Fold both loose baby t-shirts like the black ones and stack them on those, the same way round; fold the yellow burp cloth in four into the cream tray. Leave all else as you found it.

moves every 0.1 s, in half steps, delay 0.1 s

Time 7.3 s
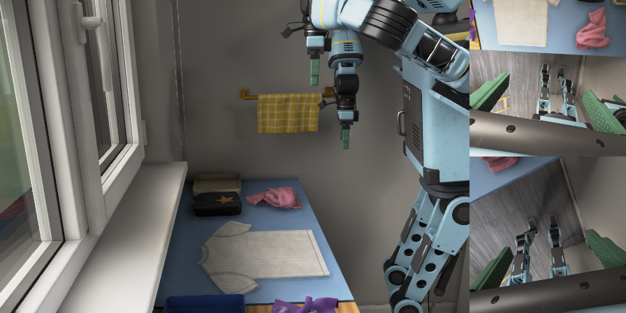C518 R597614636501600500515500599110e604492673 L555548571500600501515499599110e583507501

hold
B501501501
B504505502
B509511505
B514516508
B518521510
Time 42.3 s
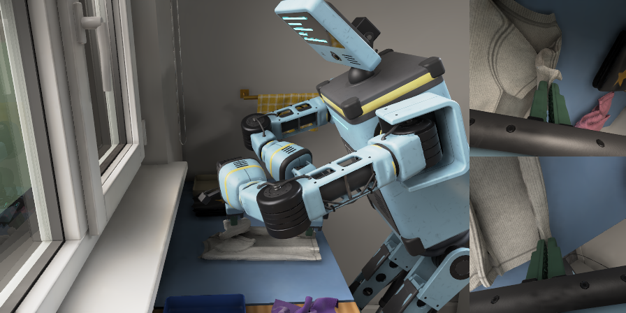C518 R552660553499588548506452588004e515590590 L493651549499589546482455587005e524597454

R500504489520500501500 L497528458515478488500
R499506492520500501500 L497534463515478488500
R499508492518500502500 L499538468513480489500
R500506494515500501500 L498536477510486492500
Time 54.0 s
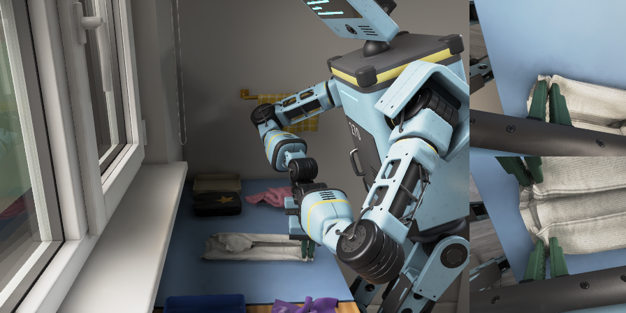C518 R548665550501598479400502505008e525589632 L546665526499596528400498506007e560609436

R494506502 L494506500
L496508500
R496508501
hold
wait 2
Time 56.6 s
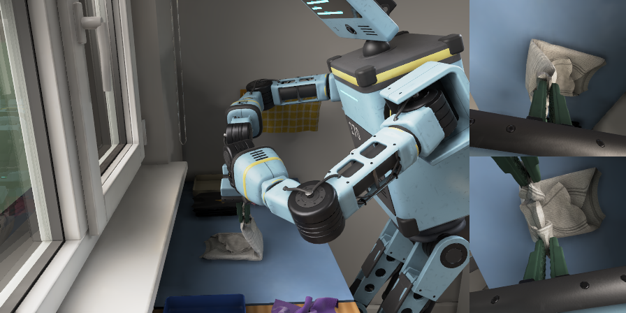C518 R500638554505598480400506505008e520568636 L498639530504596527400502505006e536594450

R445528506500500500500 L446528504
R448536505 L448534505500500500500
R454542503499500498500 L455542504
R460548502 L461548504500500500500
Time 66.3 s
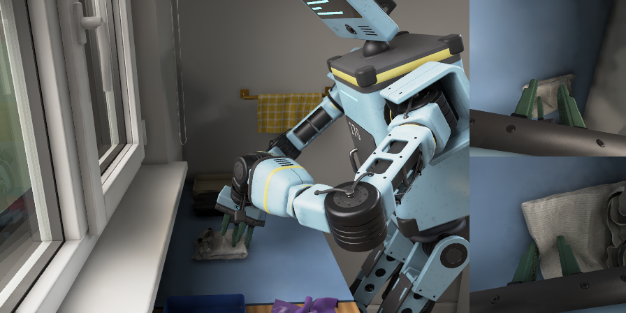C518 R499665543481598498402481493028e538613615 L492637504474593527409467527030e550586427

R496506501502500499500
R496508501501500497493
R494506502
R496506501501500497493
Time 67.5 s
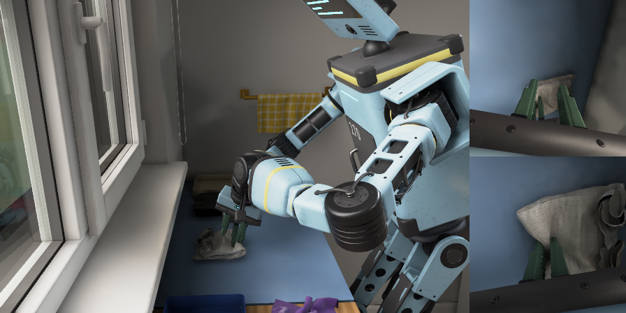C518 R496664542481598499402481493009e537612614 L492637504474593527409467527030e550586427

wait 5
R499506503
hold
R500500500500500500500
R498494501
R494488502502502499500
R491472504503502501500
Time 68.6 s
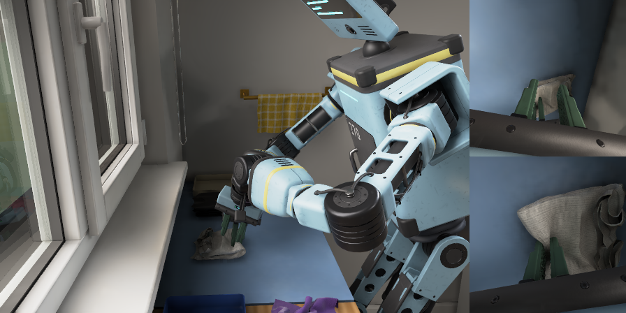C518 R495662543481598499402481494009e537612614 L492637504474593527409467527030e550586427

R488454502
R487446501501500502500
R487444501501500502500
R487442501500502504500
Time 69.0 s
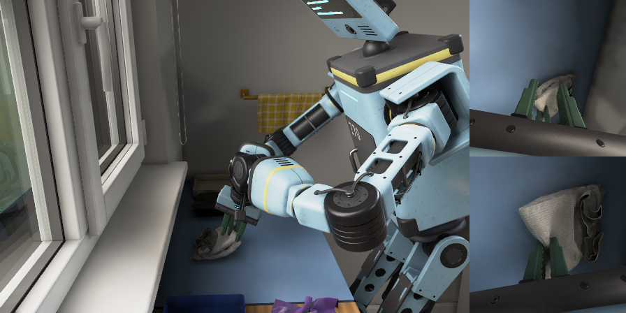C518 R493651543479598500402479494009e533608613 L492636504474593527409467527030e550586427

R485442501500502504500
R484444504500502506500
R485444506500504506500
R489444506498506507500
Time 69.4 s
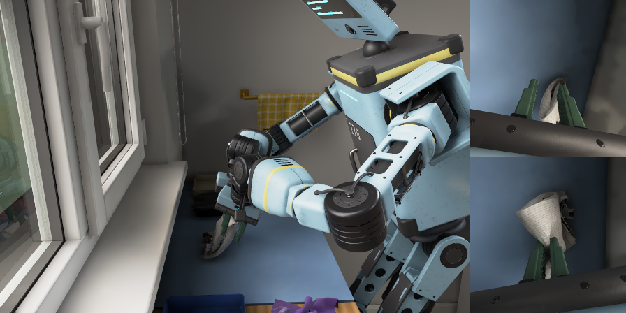C518 R490639544475597500403475496009e530603614 L492637504474593527409467527030e550586427

R495444508498506507500
R496444512497510508500e484472515
R498444516495516508500e478458526
R499452515495516508500e476456528
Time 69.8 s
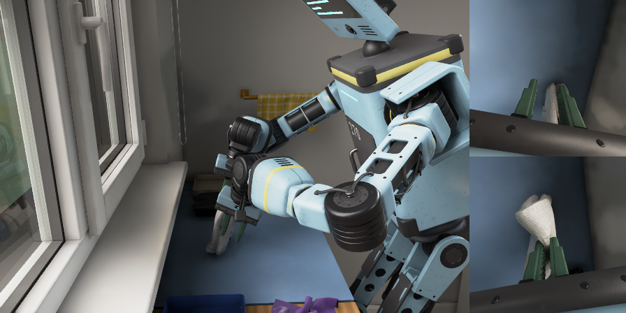C518 R489626546469595500405469505009e526597617 L492636504474593527409467527030e550586427

R499466513496512506500e481462524
R499480509497508503500e489474515
hold
hold
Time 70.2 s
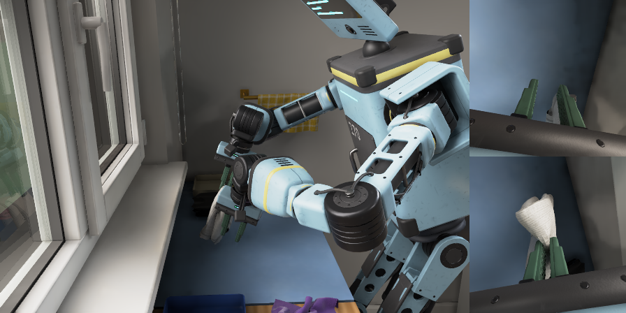C518 R488621548466594500407466512008e524591621 L492636504474593527409467527030e550586427

hold
hold
hold
hold
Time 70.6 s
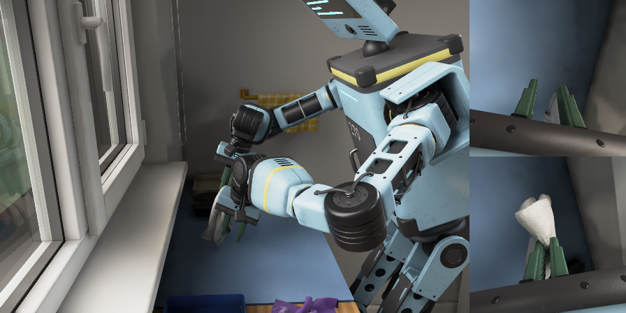C518 R488621548466594500406467511008e524591620 L492637504474593527409467527030e550586427

hold
hold
hold
hold
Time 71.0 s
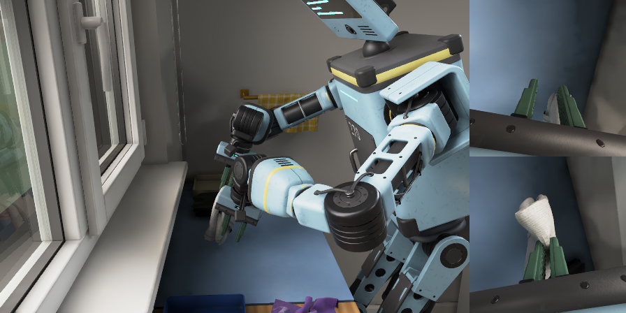C518 R488621548466594500406467511008e524591620 L492637504474593527409467527030e550586427

hold
hold
hold
hold
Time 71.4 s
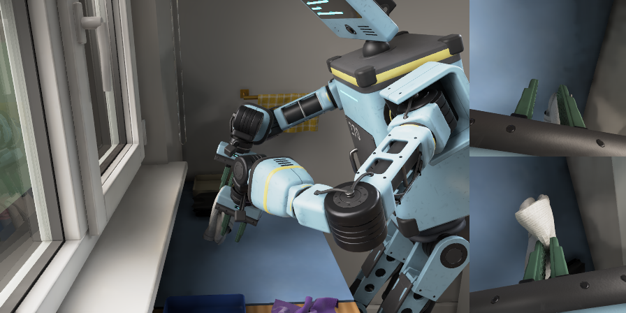C518 R488621548466594499406467511008e524591620 L492637504474593527409467527030e550586427

hold
hold
hold
R501496504496506501500e498494507
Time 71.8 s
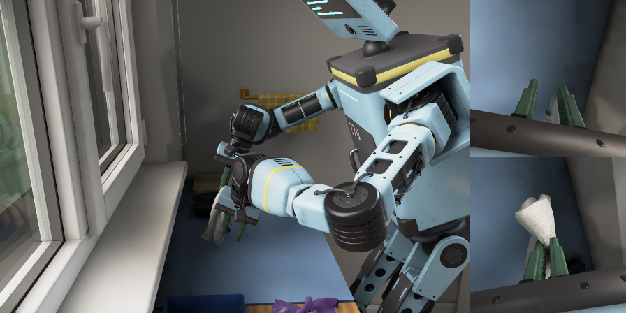C518 R488621548466594499406467511008e524591620 L492637504474593527409467527030e550586427

R500494506494514502500e498490511
R500494511491520505500e498490516
R501494513488526507500e503498518
R501492515487530505500
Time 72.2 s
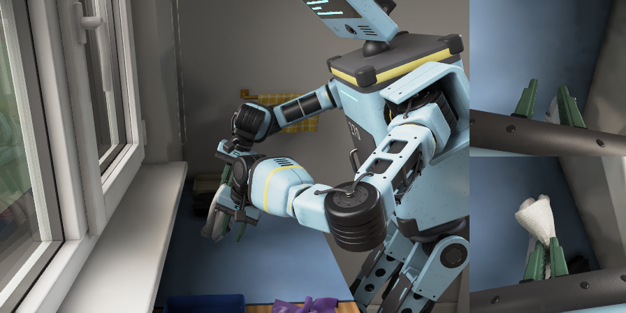C518 R489620550463593498410465527008e524590624 L492637504474593527409467527030e550586427

R499490515487530505500
R499492515485528506500
R499492515485528506500e503502518
R499494515487530505500e499490520
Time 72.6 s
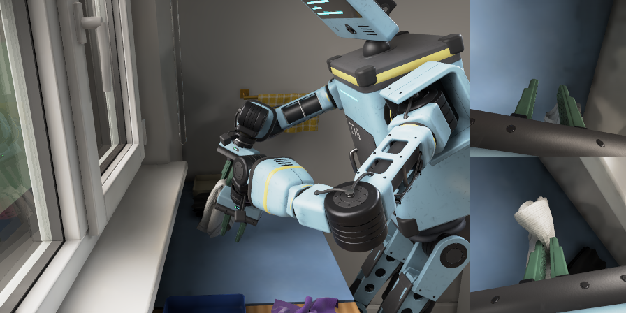C518 R489618554459591497420466550008e525592627 L492637504474593527409467527030e550586427

R499494515488530507500e502494516
R501492513488528507500
R499496515487528505500
R499496515485528506500
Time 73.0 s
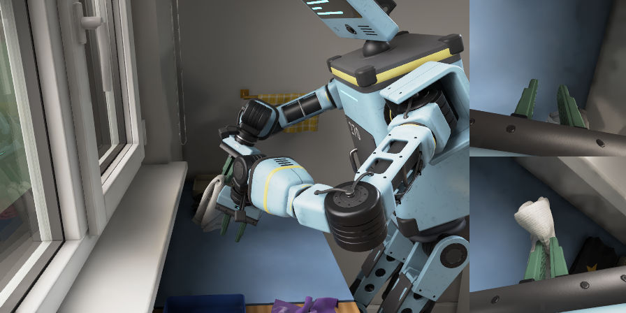C518 R488617557454589498435469570008e526592630 L492637504474593527409467527030e550586427

R500496517485530506500
R502496516487530505500
R499496515484528504500
R499498515484526502500
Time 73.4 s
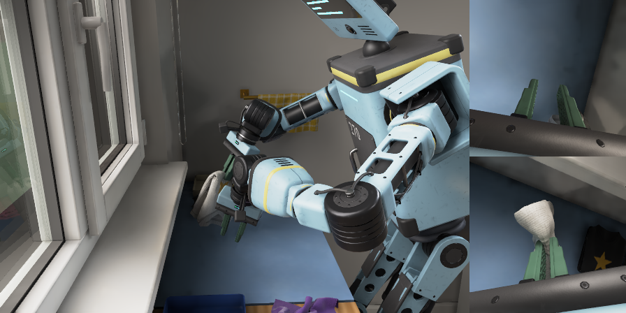C518 R488616560451587498454476585008e529596632 L492637504474593527409467527030e550586427

R499498515484528502500
R498496516482528503500
R498496516482528503500
R499498515484528502500
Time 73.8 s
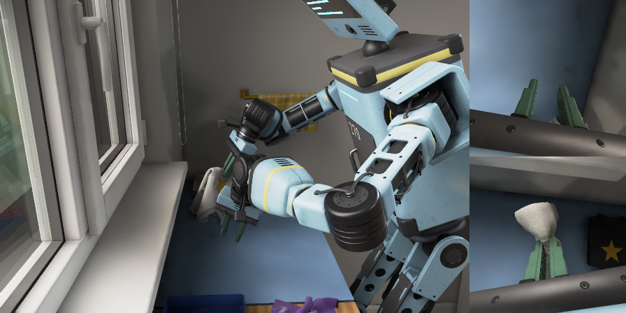C518 R488615564449586497473488596008e532599634 L492637504474593527409467527030e550586427

R499498515484528502500
R499498515482526503500
R498498516482526505500
R498498518484528504500e510510509
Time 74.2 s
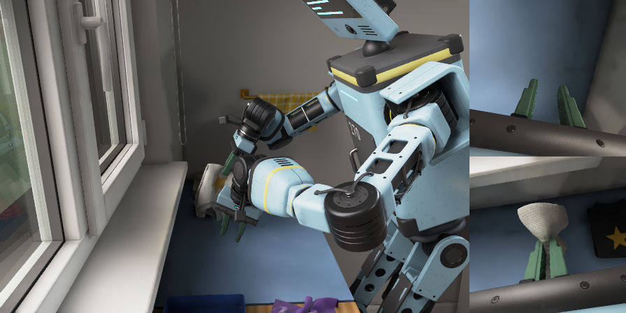C518 R488615567447585496494501600008e535603635 L492637504474593527409467527030e550586427

R498498518484528502500
R498498516484528502500
R498500518484528502500
R498498518482528503500
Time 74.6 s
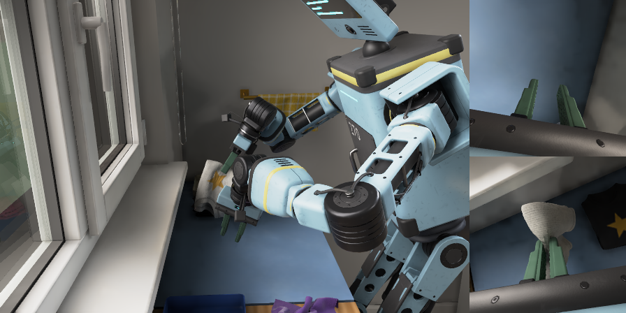C518 R487614571445583498516513598007e537606637 L492637504474593527409467527030e550586427

R499498520482526503500
R497498520484526502500
R498500522484528502500
R498500522482528503500
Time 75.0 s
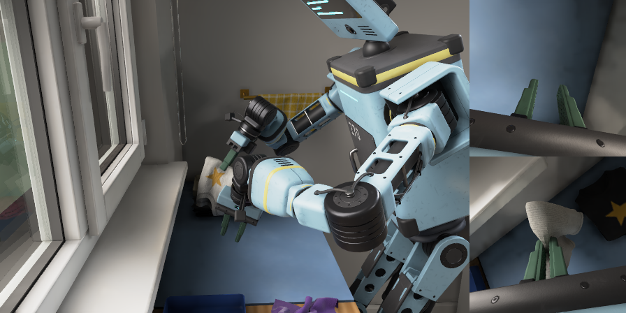C518 R487614576443582498535526590007e541610638 L492637504474593527409467527030e550586427

R496498523482526503500
R495498526482526503500
R495500526482526503500e518510513
R495500526481526501500
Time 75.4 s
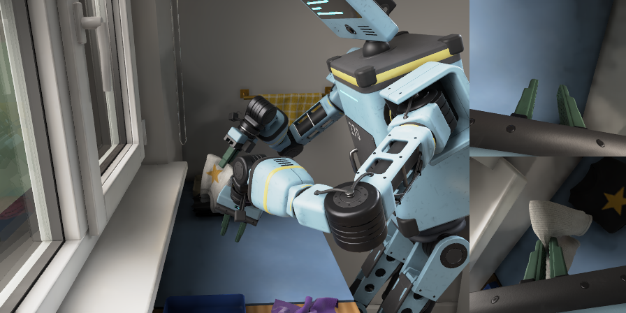C518 R486614581441581498551539576007e545613640 L492637504474593527409467527030e550586427

R494498528481526501500
R494500530482526503500
R492500531480526503500
R491498533479526502500
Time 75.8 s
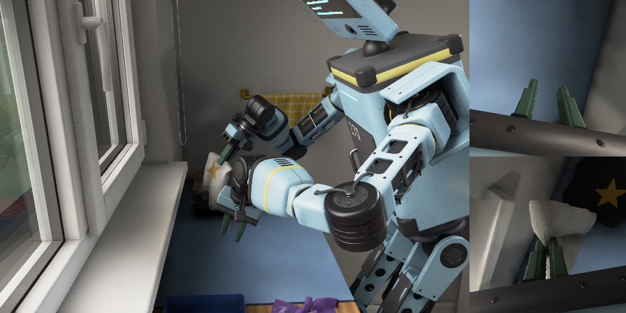C518 R484614588440580497564550558007e550616642 L492637504474593527409467527030e550586427

R490500536481526501500
R489500538482526503500
R488500541482528503500
R485500544481526501500
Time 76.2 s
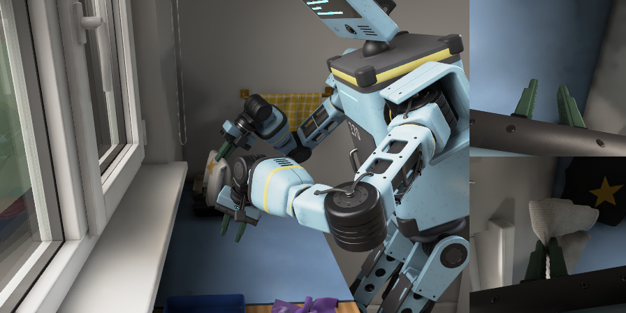C518 R482613596439579498573558535007e554619643 L492637504474593527409467527030e550586427

R480500548481526501500e514504514
R475500557481526501500e513500517
R468500561480526499500e509500514
R471500552483520500500
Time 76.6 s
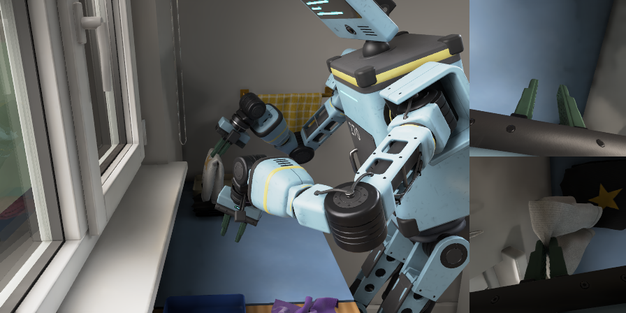C518 R476613608439579498578561511007e557619646 L492637504474593527409467527030e550586427

R478500538489514500500
R489498521496508500500
hold
hold
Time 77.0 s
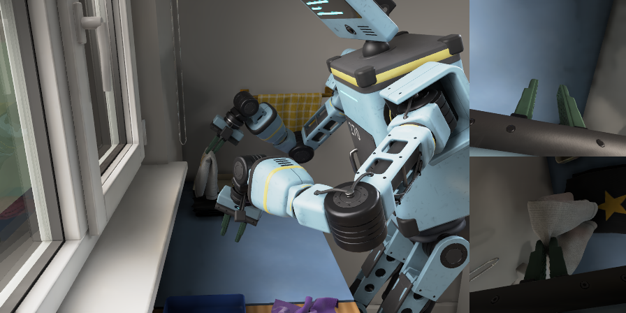C518 R473613614439579498579561503007e557619647 L492637504474593527409467527030e550586427

R500500500
hold
hold
hold
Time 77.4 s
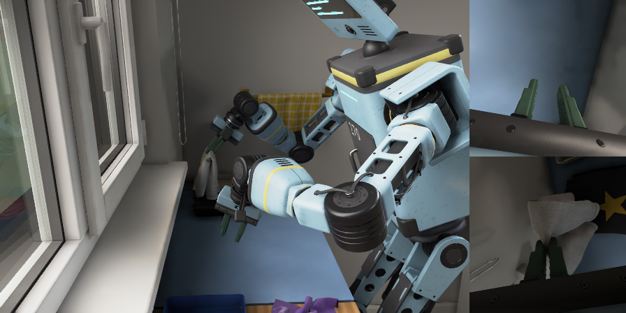C518 R473613614439579498579561503007e557619647 L492637504474593527409467527030e550586427

hold
hold
hold
hold
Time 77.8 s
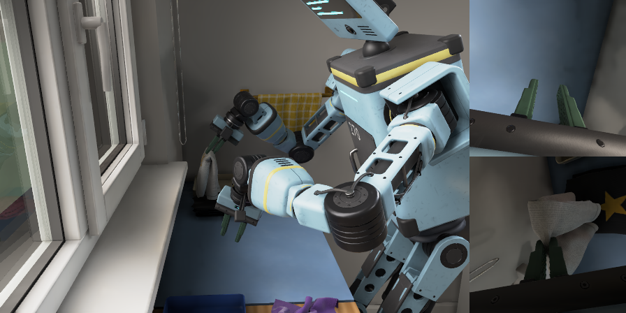C518 R473613614439579499579561503007e557619647 L492637504474593527409467527030e550586427

hold
hold
hold
hold
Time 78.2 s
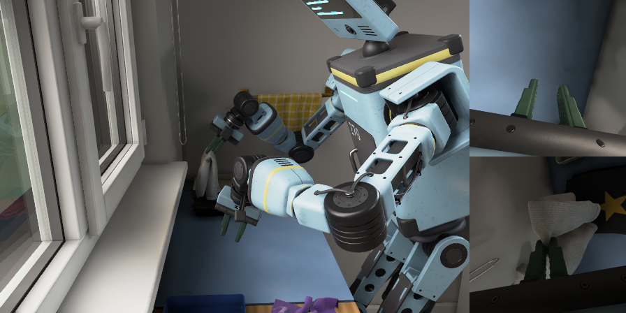C518 R473613614439579499579561503007e557619647 L492637504474593527409467527030e550586427

hold
hold
hold
R488498502499500503500
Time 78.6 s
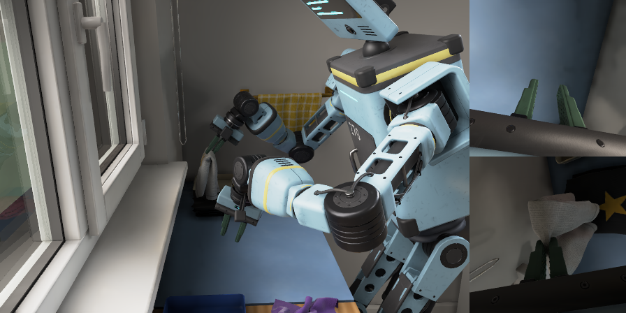C518 R473613614439579499579561503007e557619647 L492637504474593527409467527030e550586427

R476496505498500507500
R464494507500500511500
R454494509499500513500
R450496508499500515500
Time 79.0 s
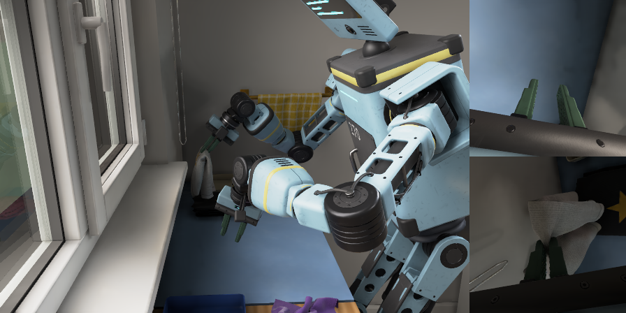C518 R465612615433574498574567503007e556618646 L492637504474593527409467527030e550586427

R451498506499500515500
R449500502499500515500
R447502501499500515500
R450506498499500515500e493498492
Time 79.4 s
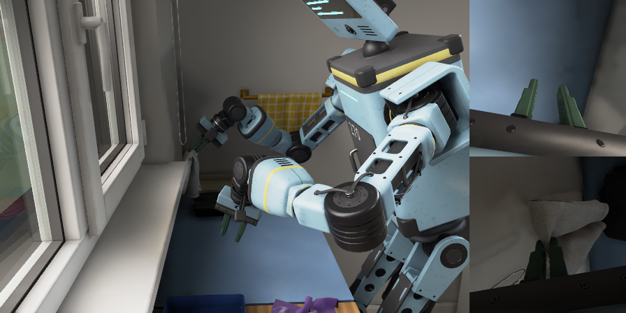C518 R454612616425567497566575502007e554618644 L492637504474593527409467527030e550586427

R461510498501500513500
R494518500
R526524501499500498500
R541524501500500494500
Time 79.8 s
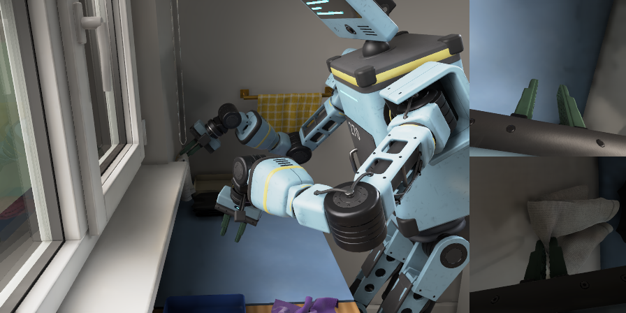C518 R452616616423563497563577502007e556619644 L492637504474593527409467527030e550586427

R546520502500500494500
R546518502500500496500
R546518502500500496500
R544520503500500496500
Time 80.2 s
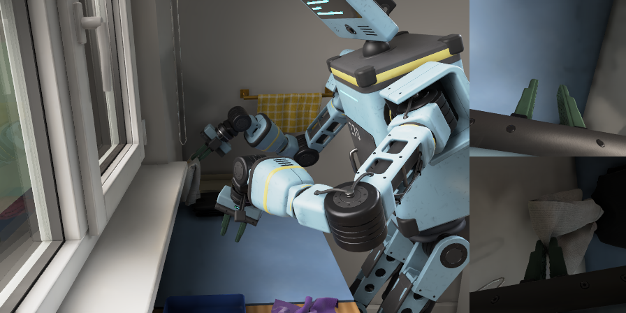C518 R462620616425566497566575503007e563623646 L492637504474593527409467527030e550586427

R543524501500500494500e534508515
R541526501e534508515
R539528502500500496500e537510512
R539530500500500496500e537510507
